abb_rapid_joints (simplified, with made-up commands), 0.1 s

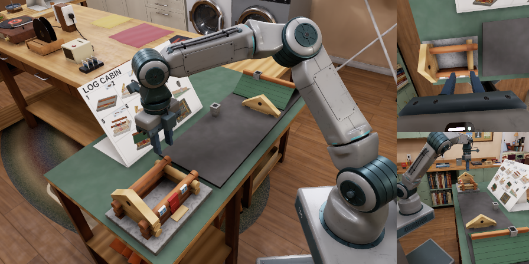R joints -118 -44 -98 87 -44 86 60, 558 -124 201, 1 0 -100, -64 -77 0, 34. Torso joints 455. Camera 456 456 721, 1 -77 -64, -100 4 -6
MoveAbsJ [-117.7,-43.8,-97.8,87.0,-43.7,86.4,59.9], v10, fine, tool0;
g_MoveTo 33.8;
Set_torso [454.9];

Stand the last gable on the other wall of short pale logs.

MoveAbsJ [-106.8,-42.8,-94.6,93.3,-43.1,84.3,55.8], v500, fine, tool0;
